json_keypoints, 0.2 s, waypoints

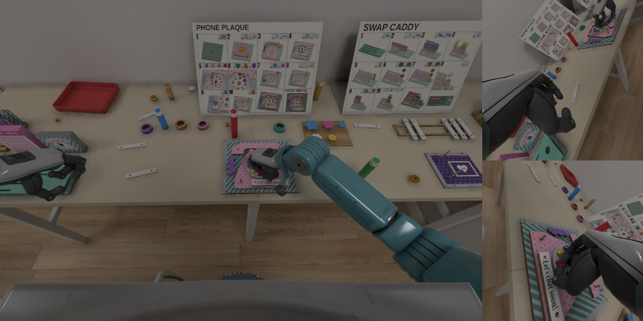R 454 -62 802, 1 0 -100, 71 71 1, 3, tips 18 33 107, 19 58 108, 7 45 63. L 345 384 947, 0 1 -100, -86 50 0, 12, tips 17 -27 106, 18 -66 108, 6 -43 74. Base. Head 0 57. Camera 125 0 1387, 54 0 -84, 0 -100 0
{"right": {"points": [452.9, -62.5, 922.3, 445.6, -70.1, 802.2, 462.0, -53.8, 802.4], "thumb": [17.8, 33.1, 106.8], "index": [18.5, 57.6, 107.9], "middle": [6.5, 45.0, 63.2]}, "left": {"points": [344.7, 382.8, 1067.0, 330.9, 391.7, 947.0, 358.9, 375.4, 947.0], "thumb": [17.4, -27.4, 106.3], "index": [17.6, -66.4, 107.7], "middle": [5.9, -43.1, 74.0]}, "base": [0.0, 0.0, 0.000], "head": [0.000, 0.999]}

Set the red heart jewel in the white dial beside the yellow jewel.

{"right": {"points": [452.9, -62.4, 921.9, 445.4, -70.1, 801.8, 462.0, -53.6, 802.0], "thumb": [17.8, 32.1, 106.8], "index": [18.5, 58.6, 107.9], "middle": [6.6, 45.0, 61.7]}, "left": {"thumb": [17.3, -27.2, 106.3], "middle": [5.7, -43.4, 73.6]}, "base": [0.1, 0.3, 0.000]}
